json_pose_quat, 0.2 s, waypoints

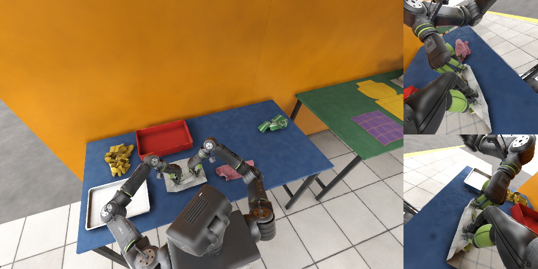R 459 -66 891, -23 1 -97, 7 100 0, 0, tips 14 37 125, 21 47 125, 3 46 125, -12 47 122, -28 49 109. L 452 51 885, -24 1 -97, -6 100 2, 0, tips 13 -40 125, 20 -52 126, 4 -49 125, -12 -47 122, -27 -49 109. Base. Camera -119 71 1909, 64 -20 -74, -31 -95 -2
{"right": {"position": [0.459, -0.066, 0.891], "rotation": [0.118, -0.034, -0.992, -0.002], "gripper": 0.000, "thumb": [0.014, 0.037, 0.125], "index": [0.021, 0.047, 0.125], "middle": [0.003, 0.046, 0.125], "ring": [-0.012, 0.047, 0.122], "little": [-0.028, 0.049, 0.109]}, "left": {"position": [0.452, 0.051, 0.885], "rotation": [0.123, 0.031, -0.992, -0.009], "gripper": 0.000, "thumb": [0.013, -0.040, 0.125], "index": [0.020, -0.052, 0.126], "middle": [0.004, -0.049, 0.125], "ring": [-0.012, -0.047, 0.122], "little": [-0.027, -0.049, 0.109]}, "base": [0.000, 0.000, 0.000]}

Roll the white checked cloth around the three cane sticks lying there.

{"right": {"position": [0.470, -0.066, 0.886], "rotation": [0.136, -0.034, -0.990, -0.001], "gripper": 0.001, "thumb": [0.019, 0.069, 0.111], "index": [0.019, 0.032, 0.118], "middle": [0.005, 0.039, 0.121], "ring": [-0.012, 0.048, 0.122]}, "left": {"position": [0.463, 0.052, 0.880], "rotation": [0.136, 0.031, -0.990, -0.008], "thumb": [0.018, -0.070, 0.110], "index": [0.020, -0.034, 0.118], "middle": [0.005, -0.041, 0.121], "little": [-0.028, -0.049, 0.109]}}
